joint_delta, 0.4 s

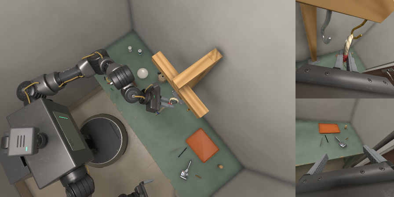R joints -39 24 52 143 -48 -42 -137, 324 -525 230, 81 -30 -50, -8 -91 41, 110. L joints 93 -5 -50 82 -77 -42 -50, 621 -157 567, 66 -58 -48, -54 -81 24, 12. Torso joints 801. Base. Camera 454 -224 1410, 10 17 -98, 85 -53 0

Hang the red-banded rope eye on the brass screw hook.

R502494500497501502491500 L540466424434585531490488 T502 B500500500
